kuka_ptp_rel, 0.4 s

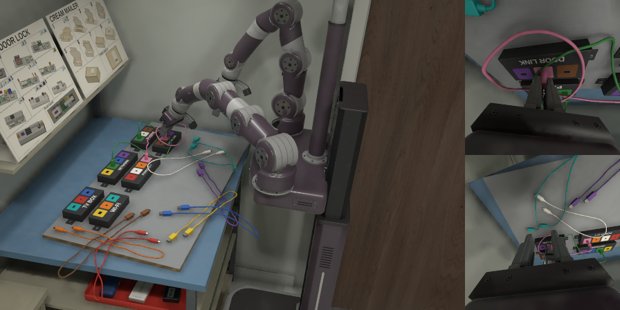R joints 16 -2 7 140 7 20 -18, 334 -259 206, 25 -3 -97, 8 100 -1, 36. L joints -46 78 -8 50 -19 34 34, 555 -267 74, 45 -20 -87, 43 90 1, 11. Torso joints 750. Base. Camera -19 1512 1074, 14 -85 -51, -98 -19 6

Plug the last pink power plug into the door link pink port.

R: PTP_REL {A1 0.01, A2 -0.02, A3 0.04, A4 0.06, A5 0.04, A6 -0.09, A7 -0.05}
L: PTP_REL {A1 -0.12, A2 -0.60, A3 -0.06, A4 0.19, A5 -0.37, A6 -0.08, A7 0.34}
L: GRIP(1.8)
